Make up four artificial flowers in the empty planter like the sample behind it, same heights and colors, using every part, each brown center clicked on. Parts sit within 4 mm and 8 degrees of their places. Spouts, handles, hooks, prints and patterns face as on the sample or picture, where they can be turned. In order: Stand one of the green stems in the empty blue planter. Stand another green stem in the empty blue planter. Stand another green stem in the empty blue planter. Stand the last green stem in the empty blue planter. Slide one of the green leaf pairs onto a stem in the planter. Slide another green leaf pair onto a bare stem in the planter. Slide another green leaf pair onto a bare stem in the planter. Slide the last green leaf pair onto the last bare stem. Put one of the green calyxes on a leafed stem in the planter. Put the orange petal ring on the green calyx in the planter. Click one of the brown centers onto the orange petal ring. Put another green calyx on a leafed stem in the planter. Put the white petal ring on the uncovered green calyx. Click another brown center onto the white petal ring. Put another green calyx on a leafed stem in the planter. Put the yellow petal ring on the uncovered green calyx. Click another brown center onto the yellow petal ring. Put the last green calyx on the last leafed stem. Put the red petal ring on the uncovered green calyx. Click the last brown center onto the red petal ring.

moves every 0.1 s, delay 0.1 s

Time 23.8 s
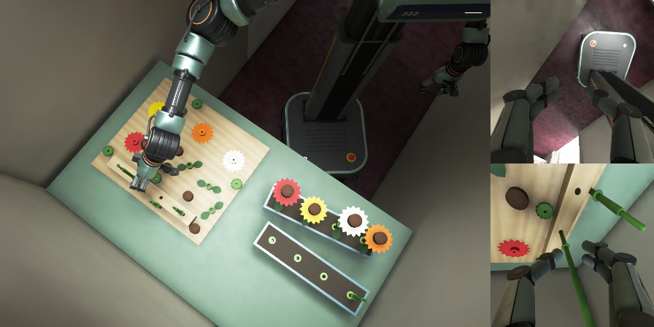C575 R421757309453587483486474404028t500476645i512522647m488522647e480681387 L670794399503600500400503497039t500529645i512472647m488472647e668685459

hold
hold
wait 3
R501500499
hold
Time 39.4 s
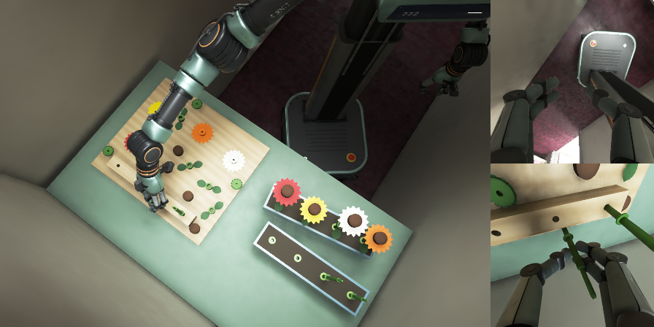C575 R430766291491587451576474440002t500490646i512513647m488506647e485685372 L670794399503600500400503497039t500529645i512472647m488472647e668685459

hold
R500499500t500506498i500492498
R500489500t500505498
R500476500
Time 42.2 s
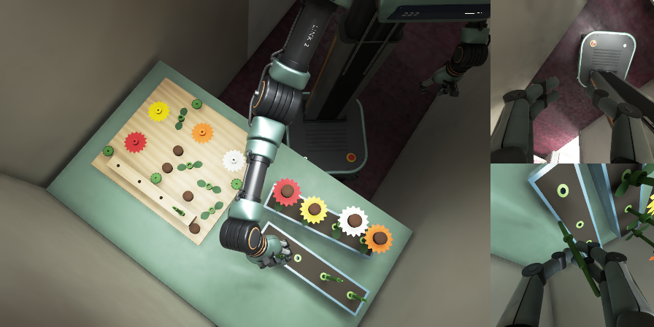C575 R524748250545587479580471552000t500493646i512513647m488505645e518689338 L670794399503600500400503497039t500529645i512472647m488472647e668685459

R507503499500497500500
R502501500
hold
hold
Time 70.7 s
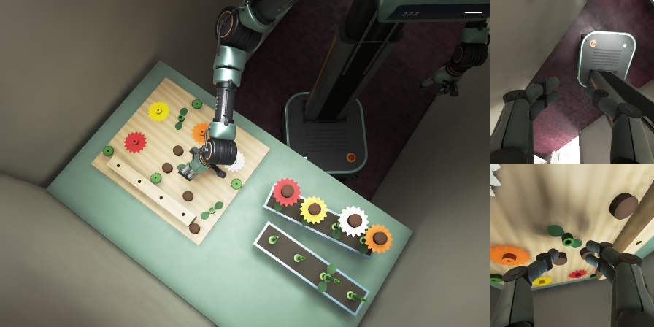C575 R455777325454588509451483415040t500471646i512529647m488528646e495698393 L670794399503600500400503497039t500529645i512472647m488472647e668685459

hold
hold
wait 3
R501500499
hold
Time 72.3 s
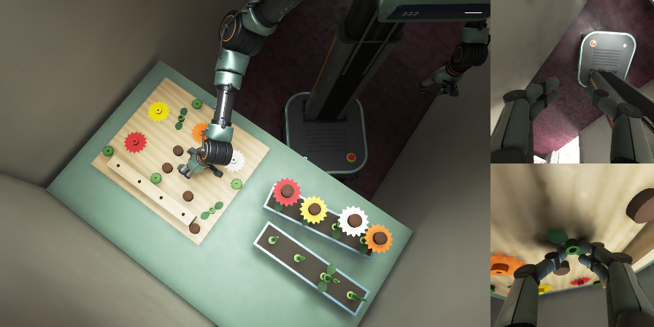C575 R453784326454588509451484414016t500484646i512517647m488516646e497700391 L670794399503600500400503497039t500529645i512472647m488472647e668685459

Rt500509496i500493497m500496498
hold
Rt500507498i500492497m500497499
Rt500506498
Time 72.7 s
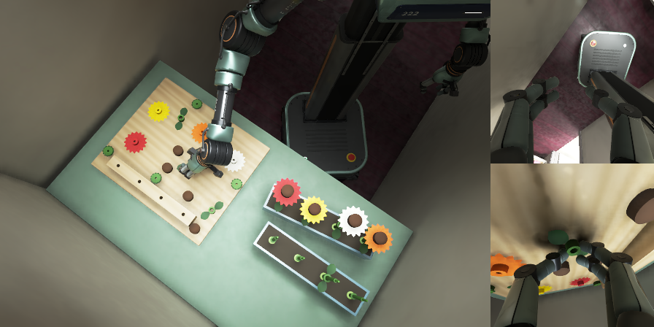C575 R453784326454588509451484414011t500487644i512518647m488512645e497700391 L670794399503600500400503497039t500529645i512472647m488472647e668685459

Ri500491497
Ri500490497
hold
R500499500
R500491500500499500500
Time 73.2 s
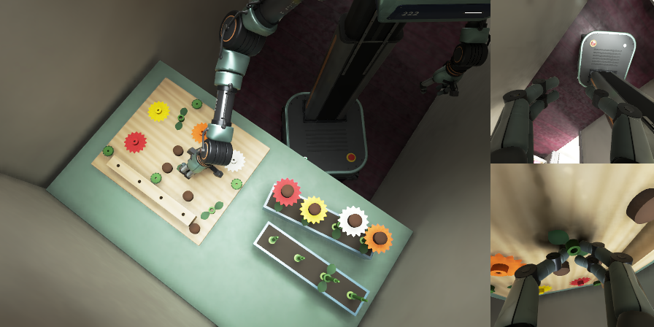C575 R453784326454588509451484414010t500487645i512518647m488511644e497700391 L670794399503600500400503497039t500529645i512472647m488472647e668685459

R500482500500497500500
R502482500500491500500
R504486498500485500500
R506490496500481500500
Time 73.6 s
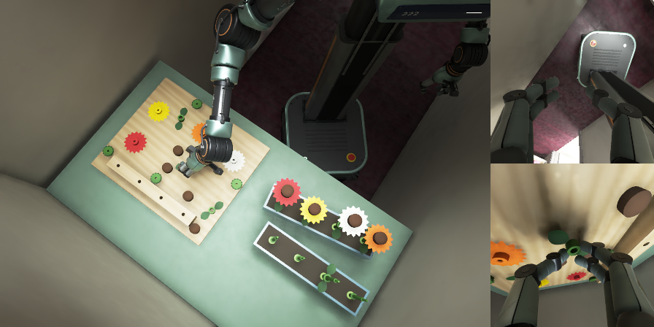C575 R453778326454588506457484411010t500487645i512518647m488511644e493697395 L670794399503600500400503497039t500529645i512472647m488472647e668685459

R506491494500480500500
R507493493500481500500
R508494493499481500500
R508494492499480500500
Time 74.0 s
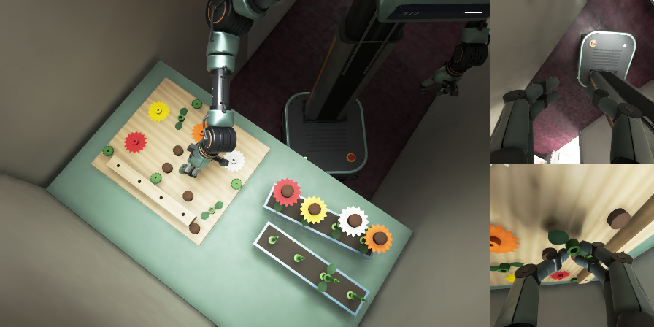C575 R455774324453588494482484403010t500487645i512518647m488511644e489692400 L670794399503600500400503497039t500529645i512472647m488472647e668685459

R508495492500480500500
R508495492500480500500
R508496492500480499500
R508496491499480499500
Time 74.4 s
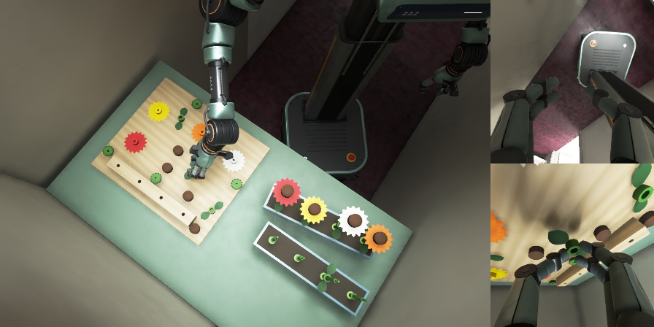C575 R458771320457588480511483402010t500487645i512518647m488511644e485687404 L670794399503600500400503497039t500529645i512472647m488472647e668685459

R508496491499480500500
R509496492500481500500
R508496492500481500500
R508497492500481499500
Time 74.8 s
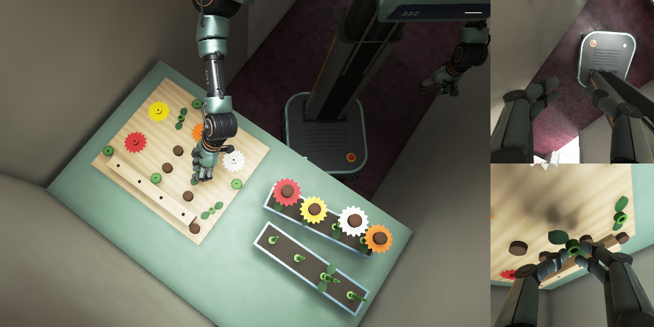C575 R462769316465588468539483409010t500487645i512518647m488511644e481682405 L670794399503600500400503497039t500529645i512472647m488472647e668685459

R508496491500480499500
R508496491500480500500
R508497491499480500500
R508497491499481499500
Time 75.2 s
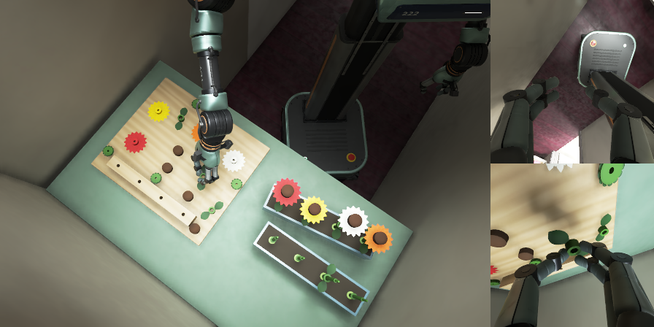C575 R466767312476588460563482424010t500487645i512518647m488511644e478677405 L670794399503600500400503497039t500529645i512472647m488472647e668685459

R508496491500481499500
R507496491500481500500t500505499i500489496
R508497490500480500500
R508497490500480500500
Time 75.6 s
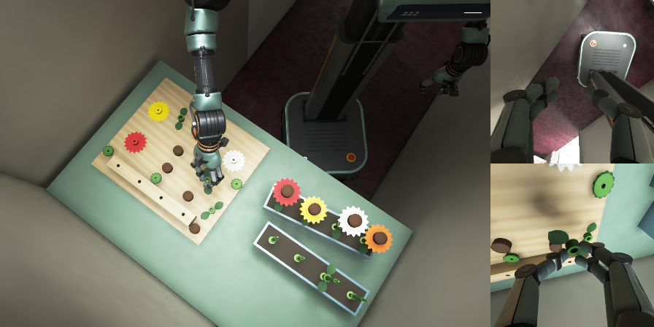C575 R469765309489588454581481445010t500487645i512518647m488511644e476673403 L670794399503600500400503497039t500529645i512472647m488472647e668685459

R508496491500480500500
R508496491500480500500
R508497490500480500500
R507498492500483500500
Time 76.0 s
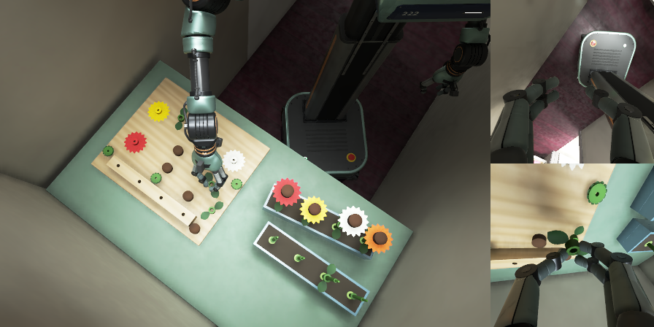C575 R473763305503588453593481470010t500486646i512517646m488511644e476674401 L670794399503600500400503497039t500529645i512472647m488472647e668685459

R505498494500487500500
hold
R501501499500498500500
R501501500
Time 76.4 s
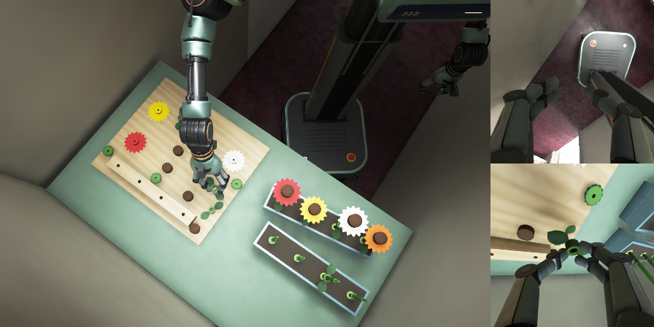C575 R475762302512588455597481488010t500486646i512517646m488511644e477676399 L670794399503600500400503497039t500529645i512472647m488472647e668685459

hold
hold
B502498507
B506494518
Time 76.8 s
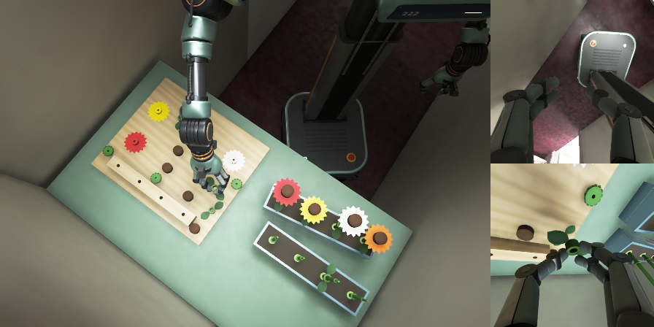C575 R475762302512588455597481488010t500486646i512517646m488511644e477676399 L670794399503600500400503497039t500529645i512472647m488472647e668685459

B511488532
B516484543
B520480554
B523478564
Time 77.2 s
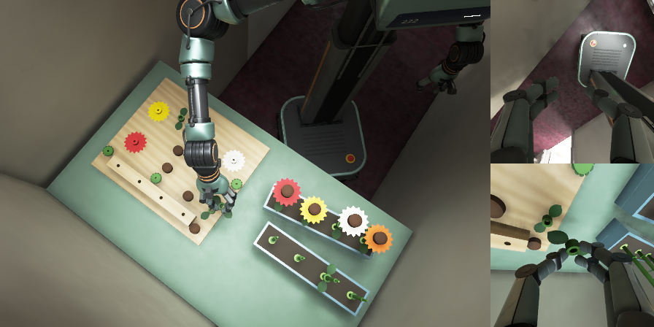C575 R482762284516588456598481498010t500486646i512517646m488511644e474676384 L666794400503600500401503487039t500529645i512472647m488472647e660685460

B525476570
B528475575
B529473578
B529474578
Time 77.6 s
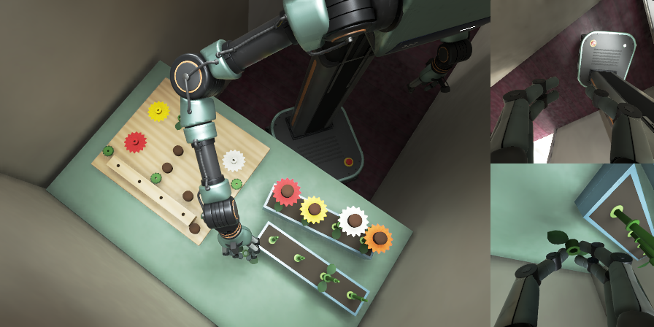C575 R501762249525588460596481519010t500486646i512517646m488511644e473676347 L657794401503600500406503466039t500529645i512472647m488472647e640685459

B528474578
B526476571
B524477568
B521480558
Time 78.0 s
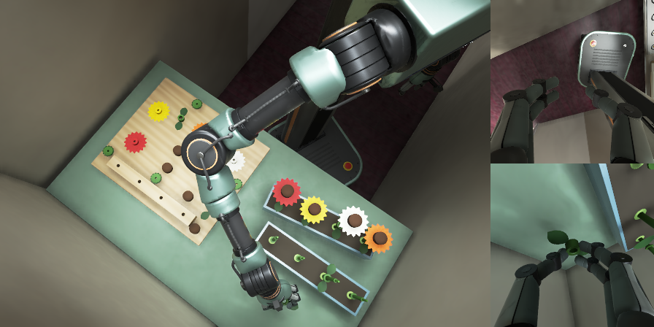C575 R529763218533588467590481539010t500486646i512517646m488511644e480676307 L648794400503600501416503446039t500529645i512472647m488472647e618685453

B517484547
B513487536
Rt500507497i500490497m500499500 B508491525
hold
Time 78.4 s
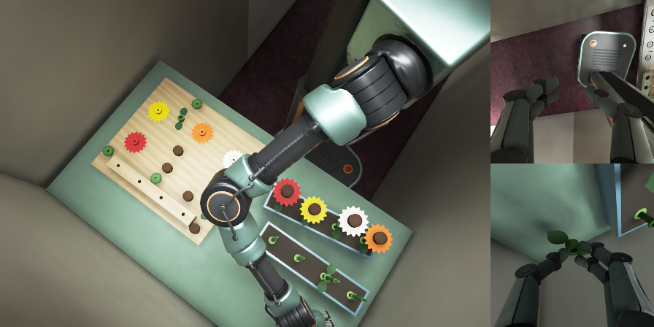C575 R549763202537588472584481550010t500486646i512517646m488511644e490676282 L643794399502600502423503436039t500529645i512472647m488472647e605685446

hold
hold
hold
hold
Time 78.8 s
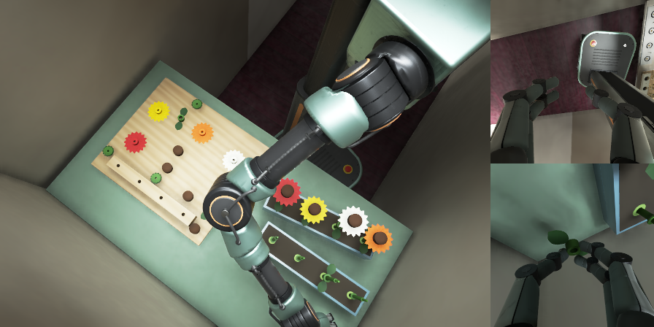C575 R550762202537588472584481551010t500487645i512517647m488510644e491676279 L642794399502600501424503435039t500529645i512472647m488472647e603685445

hold
R506493501500496500500
R512482503500492500500
R517473503500487500500
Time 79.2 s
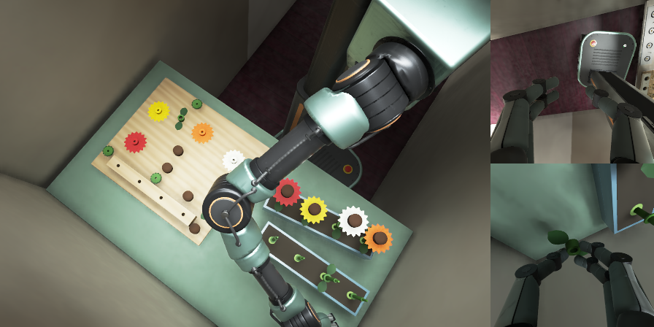C575 R552760202539588473582481554010t500487645i512517647m488510644e491675278 L642794399502600502424503435039t500529645i512472647m488472647e603685445

R520469504501483500500
R520469504501481500500
R519471504501481500500
R518473505500481499500
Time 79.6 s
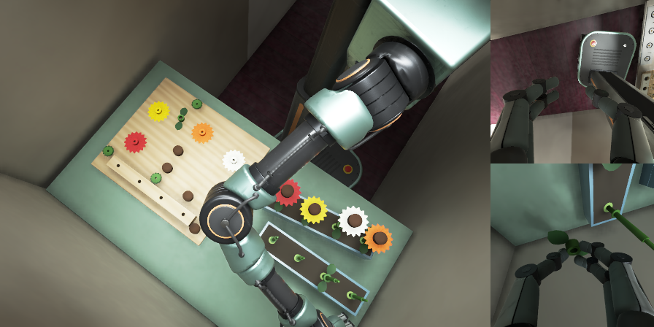C575 R560747204544589484566481572010t500487645i512517647m488510644e490666273 L642794399502600502424503435039t500529645i512472647m488472647e603685445

R516476506500481499500
R515478507500481500500
R515480507501481500500
R515482508501481500500
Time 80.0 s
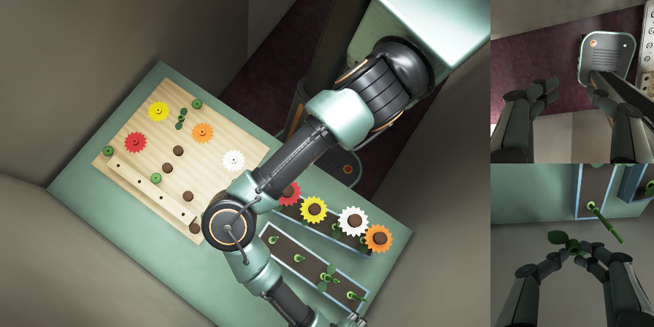C575 R566737207547588496544480588010t500487645i512517647m488510644e492663269 L642794399502600502424503435039t500529645i512472647m488472647e603685445

R515483509500481500500
R514485511500480500500
R513487512501480500500
R512491513501481500500
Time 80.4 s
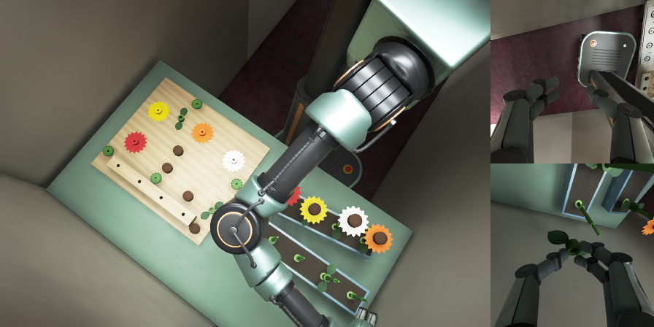C575 R572730211546588510518480596010t500487645i512517647m488510644e496669267 L642794399502600502424503435039t500529645i512472647m488472647e603685445

R513494514500481500500
R512499515500482500500
R511503516501482500500
R508507514501482500500
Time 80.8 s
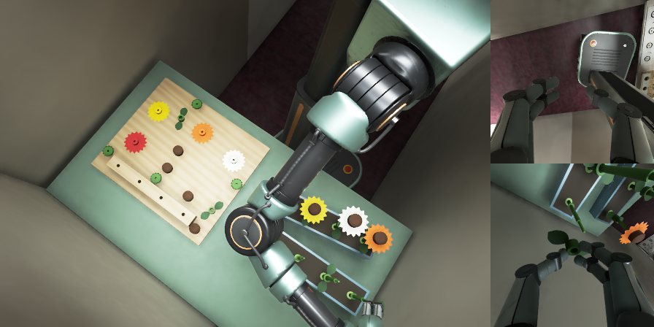C575 R577728217541588523491479597010t500487645i512517647m488510644e503678266 L642794399502600502424503435039t500529645i512472647m488472647e603685445

R506509510500485500500
R504508507500489500500
R502506504500494501500
hold
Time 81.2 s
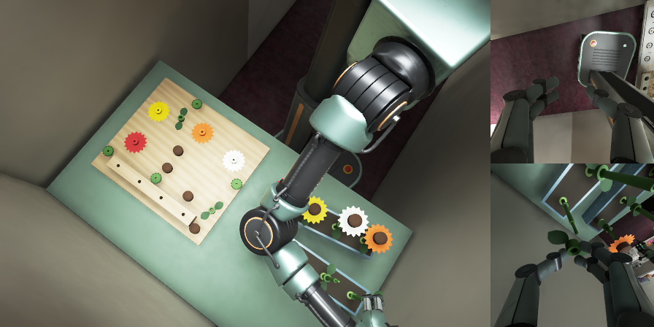C575 R579731221536588531472478594010t500487645i512517647m488510644e511685267 L642794399502600502424503435039t500529645i512472647m488472647e603685445

hold
R501501501500500500500
hold
Rt500506498i500489496
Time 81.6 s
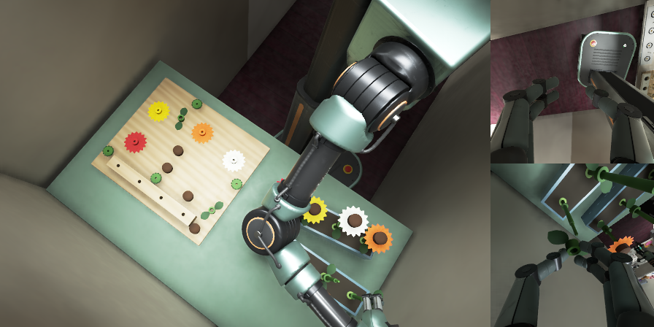C575 R579731221535588531471478593010t500487645i512517647m488510644e512687267 L642794399502600502424503435039t500529645i512472647m488472647e603685445

hold
hold
hold
hold
R495502505
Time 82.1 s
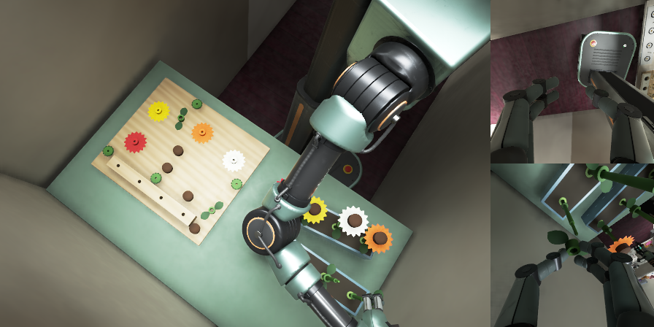C575 R579731221535588531471478593010t500486645i512517646m488510644e512687267 L642794399502600502424503435039t500529645i512472647m488472647e603685445

R492503509500501500500
R493506507
R497510503
R500515501
